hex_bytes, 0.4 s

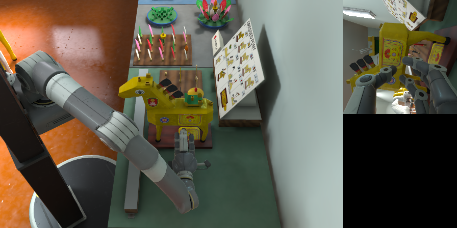R 42 1119 790, 1 -5 100, 8 100 5, 43, tips 0 -20 176, 30 14 171, 0 46 180, -30 9 182. Base. Camera 1266, -1 78 63, 100 1 0

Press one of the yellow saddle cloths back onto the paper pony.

7DB8F979A67E7C4570BC780080080080083C82E8007E47F280075E7A6800800800
